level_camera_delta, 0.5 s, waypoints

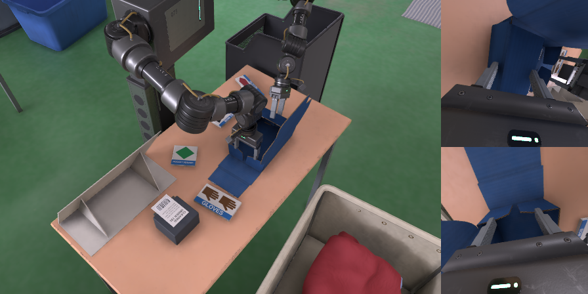R 92 1165 901, 1 100 0, -80 1 60, 82. L 226 1157 1086, -16 79 -59, -49 -58 -65, 67. Base. Camera 1252, -1 78 62, 100 1 0

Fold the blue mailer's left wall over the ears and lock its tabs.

R498515499501500501501 L503505500499499501492 B500500500
